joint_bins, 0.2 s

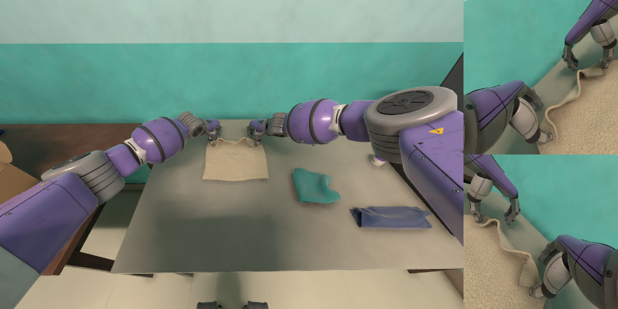R joints 111 21 -127 61 54 -14 63, 691 -99 27, 16 6 -99, 92 35 17, 52, tips 15 13 124, 21 80 125, 4 81 125, -12 81 121. L joints 84 22 -71 61 43 -37 26, 691 75 28, 16 -6 -98, -92 34 -18, 52, tips 16 -13 125, 21 -80 125, 4 -80 125, -12 -81 122. Torso joints 439. Base. Head 0 49. Camera 161 0 520, 66 0 -75, 0 -100 0

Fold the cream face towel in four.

130 123 119 118 146 134 120 138 128 128 128 128 128 128 128 128 128 128 128 128 130 125 129 119 133 130 123 138 128 128 128 128 128 128 128 128 128 128 128 128 128 128 128 128 128 128
